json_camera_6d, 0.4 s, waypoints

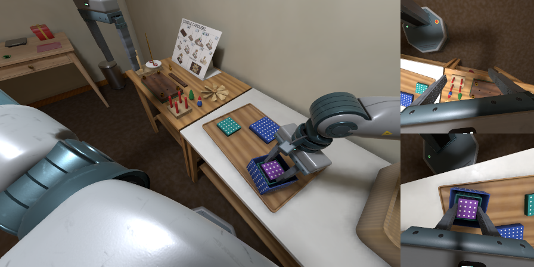R 259 123 465, -2 61 79, -28 -76 58, 58. L -280 -256 476, 0 62 79, -86 -40 31, 128. Base. Camera 525, 0 -61 -79
{"right": {"position": [0.259, 0.123, 0.465], "rotation": [-0.960, 0.214, -0.182, -0.280, -0.763, 0.582], "gripper": 0.058}, "left": {"position": [-0.280, -0.256, 0.476], "rotation": [-0.510, 0.678, -0.530, -0.860, -0.401, 0.314], "gripper": 0.128}, "base": [0.000, 0.000, 0.000]}

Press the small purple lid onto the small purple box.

{"right": {"position": [0.258, 0.123, 0.465], "rotation": [-0.960, 0.213, -0.182, -0.280, -0.764, 0.582], "gripper": 0.073}, "left": {"position": [-0.280, -0.256, 0.476], "rotation": [-0.510, 0.679, -0.529, -0.860, -0.402, 0.314], "gripper": 0.128}, "base": [0.000, 0.000, 0.000]}
